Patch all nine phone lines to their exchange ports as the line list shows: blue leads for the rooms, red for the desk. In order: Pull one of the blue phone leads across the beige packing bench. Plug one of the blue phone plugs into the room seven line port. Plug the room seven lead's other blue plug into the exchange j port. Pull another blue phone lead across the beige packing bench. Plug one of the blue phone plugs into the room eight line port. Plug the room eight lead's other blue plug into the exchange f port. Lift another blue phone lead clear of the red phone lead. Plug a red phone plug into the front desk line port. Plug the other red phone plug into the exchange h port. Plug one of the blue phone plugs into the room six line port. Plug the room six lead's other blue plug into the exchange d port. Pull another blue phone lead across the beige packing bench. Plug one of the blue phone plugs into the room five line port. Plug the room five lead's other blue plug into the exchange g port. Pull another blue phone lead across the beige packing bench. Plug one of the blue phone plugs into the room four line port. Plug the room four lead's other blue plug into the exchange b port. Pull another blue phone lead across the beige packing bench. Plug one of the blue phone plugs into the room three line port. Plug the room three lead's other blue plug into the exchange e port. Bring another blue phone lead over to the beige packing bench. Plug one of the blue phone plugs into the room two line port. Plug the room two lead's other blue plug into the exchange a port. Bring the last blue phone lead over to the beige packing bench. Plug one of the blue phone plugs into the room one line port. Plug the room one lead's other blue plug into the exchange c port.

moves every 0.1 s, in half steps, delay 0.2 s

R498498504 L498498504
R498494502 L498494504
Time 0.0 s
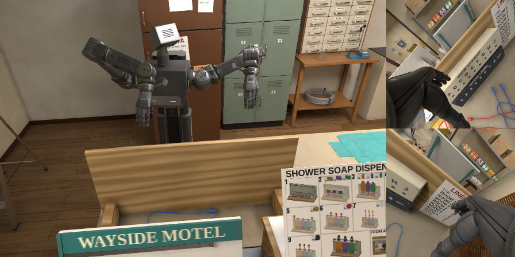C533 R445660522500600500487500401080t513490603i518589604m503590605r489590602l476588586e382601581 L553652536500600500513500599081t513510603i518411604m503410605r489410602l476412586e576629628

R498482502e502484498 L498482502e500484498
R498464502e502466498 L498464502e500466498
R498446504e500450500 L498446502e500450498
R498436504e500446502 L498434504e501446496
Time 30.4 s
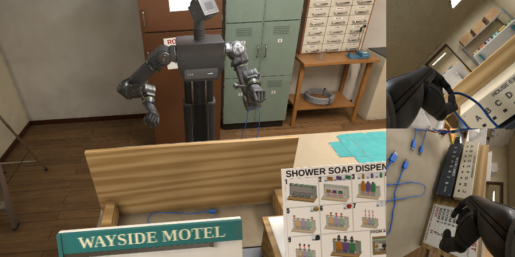C533 R436692556457568441580500441016t514519591i514559591m505537563r492534556l482533551e393684651 L563658530503576435496565576000t514467591i516456592m506462553r492464547l482465543e578697621

L501432504
L499468504
L499540504
L502520502
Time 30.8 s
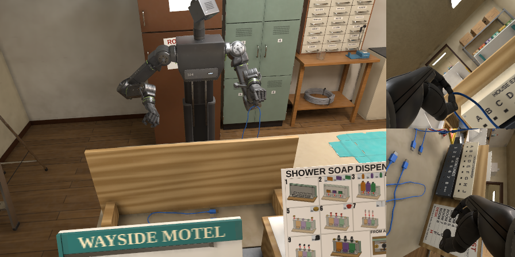C533 R436692556457568441580500441016t514519591i514559591m505537563r492534556l482533551e393684651 L563654530503576435496565576000t514467591i516456592m506462553r492464547l482465543e578695619

L503456504
L502476502
L500546502
L500550502
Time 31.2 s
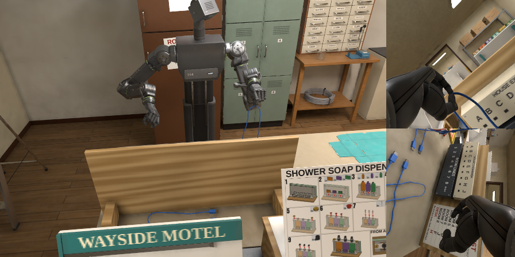C533 R436692556457568441580500441016t514519591i514559591m505537563r492534556l482533551e393684651 L563654530503576435496565576000t514467591i516456592m506462553r492464547l482465543e578695619

L501498504
L501468504
hold
L500490502
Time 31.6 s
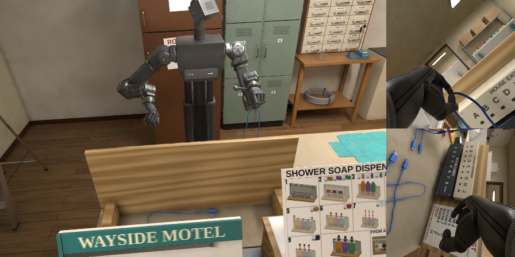C533 R436692556457568441580500441016t514519591i514559591m505537563r492534556l482533551e393684651 L563658530503576435496565576000t514467591i516456592m506462553r492464547l482465543e578697622

Lt504482488i504516488m500500499r500499499
Lt503486492i503513492l500499499
Lt502489494i502510494
Lt502489493
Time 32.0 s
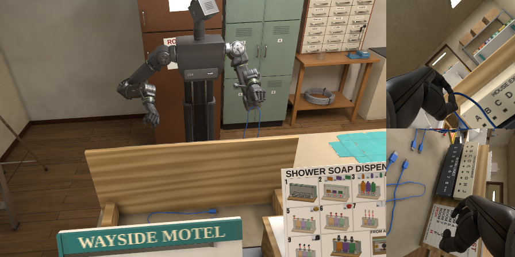C533 R436692556457568441580500441016t514519591i514559591m505537563r492534556l482533551e393684651 L563657530503576435496565576000t514467591i516456592m506462552r492464547l482465543e577696621

hold
Ll500501501
Lm500500501
hold
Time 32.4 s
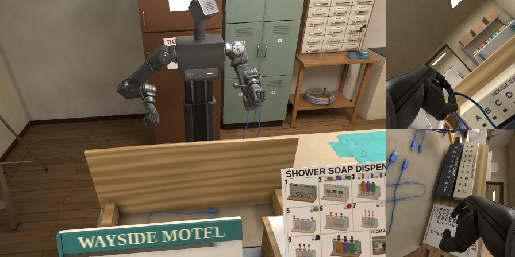C533 R436692556457568441580500441016t514519591i514559591m505537563r492534556l482533551e393684651 L563657530503576435496565576000t514468591i516456592m506462552r492463546l481464542e577696621

hold
hold
L491498511500502500500
L473496521500504500500
L444494541500510500500e489508507
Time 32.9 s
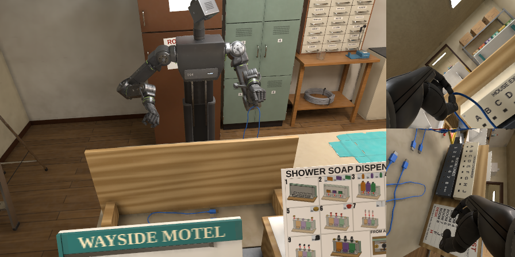C533 R436692556457568441580500441016t514519591i514559591m505537563r492534556l482533551e393684651 L563657530503576435496565576000t514468591i516456592m506462553r492463546l481465543e577696621

L423492555500514500500e503504506
L423494555500514500500t502487492i502511492e505502505
L436494546500512500500t503485491i503513491e500500502
L449496538500510500500t503483489i503515489
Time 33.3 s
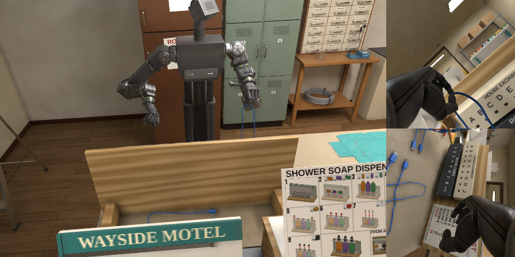C533 R436692556457568441580500441016t514519591i514559591m505537563r492534556l482533551e393684651 L553656537500576435500565576000t514468591i516456592m506462553r492463546l481465543e577697622

L447488534500510500500t504481487i504517487e542476487
L443488535498512500500t503483489i503515489e635410465
L443492539500512500500t503485490i503513490m500500499e706324445
L446502544502512500500t503483489i503515489e705250439
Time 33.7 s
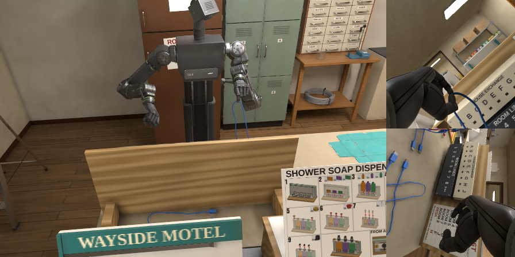C533 R436692556457568441580500441016t514519591i514559591m505537563r492534556l482533551e393684651 L542654543496576435505565576000t514467591i516456592m506462553r492463546l481465543e584693620

L456506543506510503500t504481486i504517486e644226446
L467504538t504479485i504519485e576260459
L474500531506506503500t504478484i505519484m500500501e531316476
L483498520e506384487
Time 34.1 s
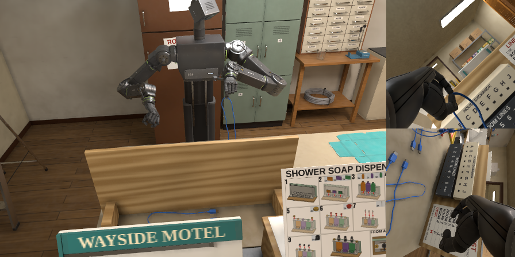C533 R436692556457568441580500441016t514519591i514559591m505537563r492534556l482533551e393684651 L531654550492575435511566574000t514467591i516456592m506462552r492463546l481465543e610652609

hold
hold
Lt504480486i505518486
Lt503484490i503514490m500500499l500499499
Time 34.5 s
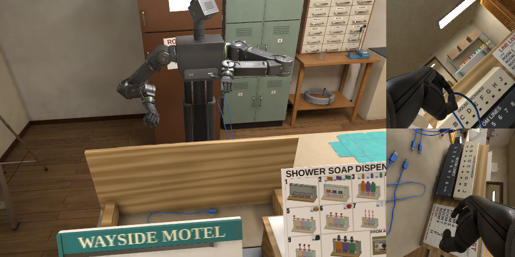C533 R436692556457568441580500441016t514519591i514559591m505537563r492534556l482533551e393684651 L528654553490576436512565575000t514467591i516456592m506462553r492463546l481465543e611638608

Lt502489493i502510493
hold
Ll501500500
hold
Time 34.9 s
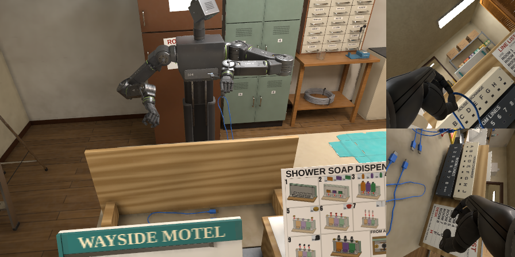C533 R436692556457568441580500441016t514519591i514559591m505537563r492534556l482533551e393684651 L528654553490577436512564576000t514467591i516456592m506462552r492463546l481464542e612638608

R504498502 Lm500500501
R514500504500494500500
R528500504500484500500
R554502503500468500500
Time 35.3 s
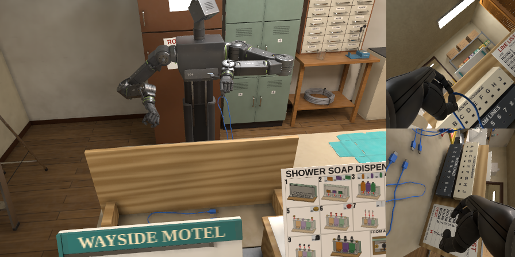C533 R437692556457568441581500441016t514519591i514559591m505537563r492534556l482533551e393684650 L528654553490577436512564576000t514467591i516456592m506462553r492463546l482464542e612638608

R578504504500452500500
R596506502500440500500
R605506501500434500500
R605506501500434498500e505490444
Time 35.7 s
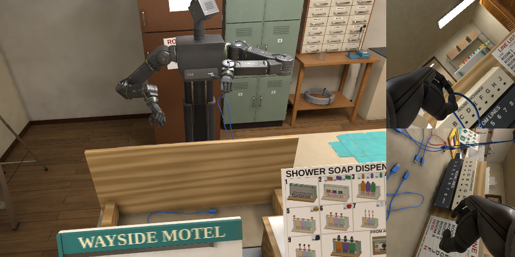C533 R449693556472568432593501462016t514519591i514559591m505537563r492534556l482533551e392681646 L528654553490576436512564576000t514467591i516456592m506462553r492463546l482464542e612638608

R600506503500438498500e513496443
R580504502500450498500
R558502501500464498500
R532500502500480498500
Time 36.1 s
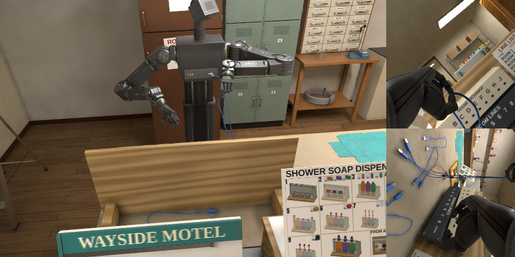C533 R467694556497568427600501497016t514519591i514559591m505537563r492534556l482533551e393680637 L528654553490576436512564576000t514467591i516456592m506462553r492463546l482464542e612638608

hold
hold
hold
hold
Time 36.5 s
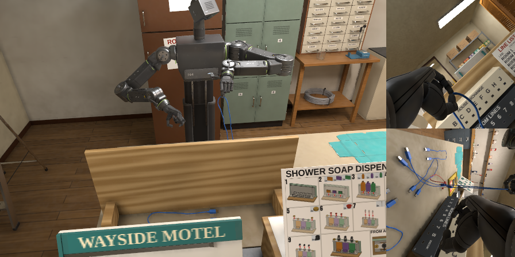C533 R471694556504568427600500506016t514519591i514559591m505537563r492534556l482533551e394680634 L528654553490576436512564576000t514467591i516456592m506462553r492463546l482464542e612638608

L517536490
L535556480
L550490470
Re500500498 L551410466e530448530
Re500502498 L532456454t502487492i502512492e512472514
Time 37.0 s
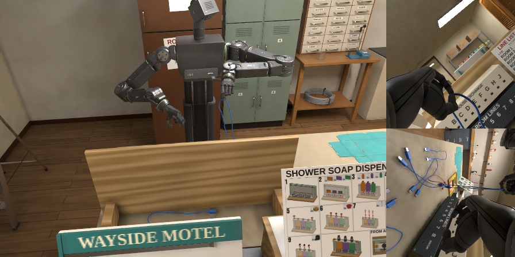C533 R471695555504568427600500506016t514519591i514559591m505537563r492534556l482533551e394680634 L532660551490577437512564576000t514467591i516456592m506462553r492463546l482464542e615641612

L518550450t502488493i502511493e498524502
R500500502 L542528483t502487492e524510531
L568444523t503485491i503513491r500500501
L537470511t503483489i504515489
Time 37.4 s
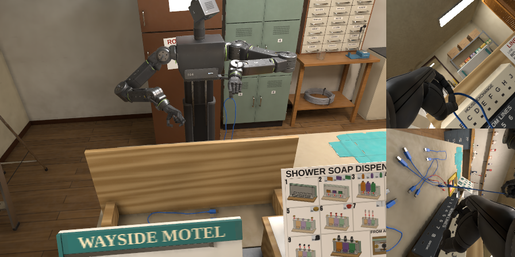C533 R471694556504568427600500506016t514519591i514559591m505537563r492534556l482533551e394680634 L537657543490577437512564576000t514467591i516456592m506462553r492463546l482464542e618639615

L485554476t503481487i504517487
L473528472t504480485i505518485e474514464
Re502500498 L497440496t503482487i504517487e497466496
L514434518t504480485i505518485
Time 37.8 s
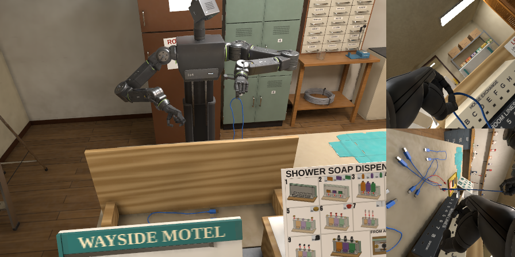C533 R471694556504568427600500506016t514519591i514559591m505537563r492534556l482533551e394680634 L542657542490577436512564576000t514467591i516456592m506462553r492463547l482464542e619639616

L513498524t503484489i503515489m500500499r500500499
L506538515t502488493i502511493
Lt502489493i502510493
hold
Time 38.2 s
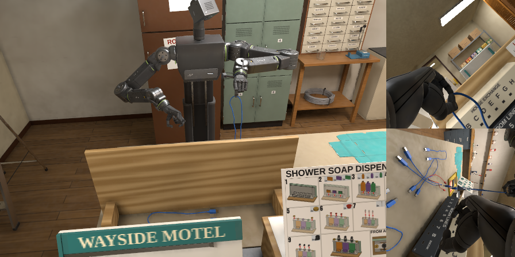C533 R471694556504568427600500506016t514519591i514559591m505537563r492534556l482533551e394680634 L543651543490576436512564576000t514467591i516456592m506462552r492463547l482464542e621636619

L498502500
Lm500500501
hold
hold
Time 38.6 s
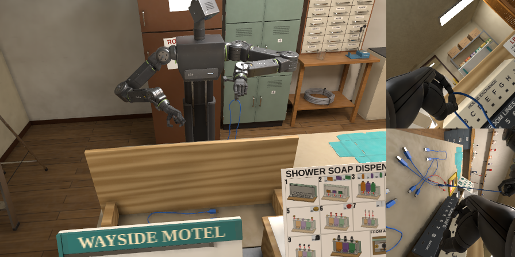C533 R471695555504568427600500506016t514519591i514559591m505537563r492534556l482533551e394680634 L543654543490577436512564576000t514467591i516456592m506462552r492463546l482464542e621637619

hold
L500498502
hold
hold
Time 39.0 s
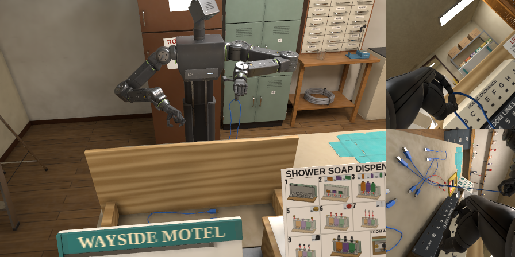C533 R471695556504568427600500506016t514519591i514559591m505537563r492534556l482533551e394680634 L543654543490576436512564576000t514467591i516456592m506462553r492463546l482464542e621637619

hold
hold
hold
hold
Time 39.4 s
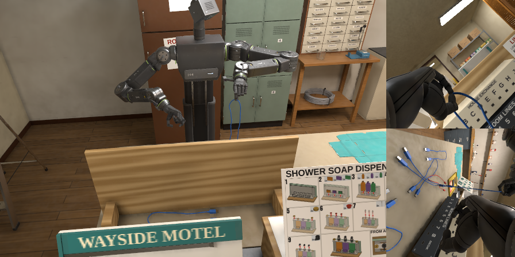C533 R471695556504568427600500506016t514519591i514559591m505537563r492534556l482533551e394680634 L543654543490577436512564576000t514467591i516456592m506462553r492463546l482464542e621637619

hold
hold
hold
hold
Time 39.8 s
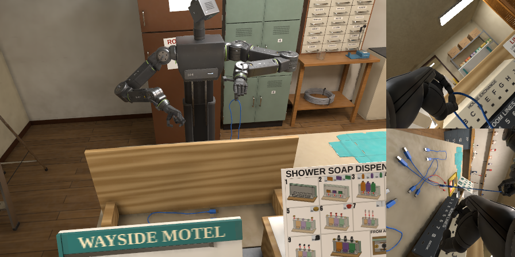C533 R471695556504568427600500506016t514519591i514559591m505537563r492534556l482533551e394680634 L543654543490577436512564576000t514467591i516456592m506462553r492463546l482464542e621637619

hold
hold
hold
hold
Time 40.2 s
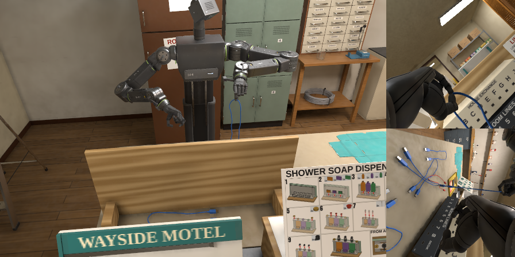C533 R471695556504568427600500506016t514519591i514559591m505537563r492534556l482533551e394680634 L543654543490577436512564576000t514467591i516456592m506462553r492463546l482464542e621637619

hold
hold
hold
hold
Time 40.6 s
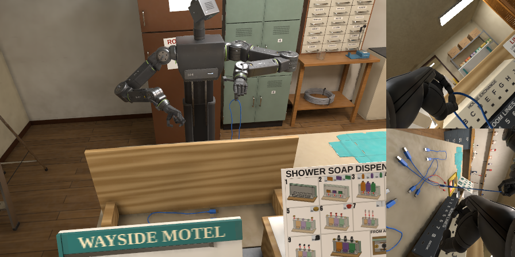C533 R471695556504568427600500506016t514519591i514559591m505537563r492534556l482533551e394680634 L543654543490577436512564576000t514467591i516456592m506462553r492463546l482464542e621637619

hold
R488504502500506500500 L496498499
R473510503500516500500 L489500495
R445520503500532500500 L479500489
R421528504500548500500 L472502484500502500500
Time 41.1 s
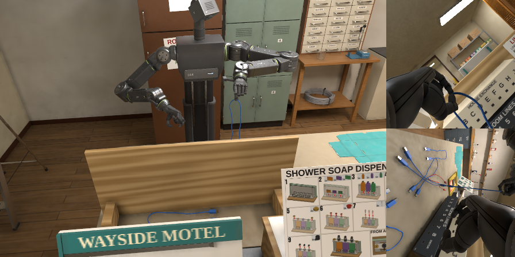C533 R469695556502568427600500503016t514519591i514559591m505537563r492534556l482533551e394680636 L543654543490577436512564576000t514467591i516456592m506462553r492463546l482464542e620637618

R403534504500560500500e499520572 L463504477
R395538505500564502500e513534576 L453506472500504500500
R395540503498566502500 L444506465500504500500
R399538503500562502500 L435508457502506498500t502487492i502511492e443498444
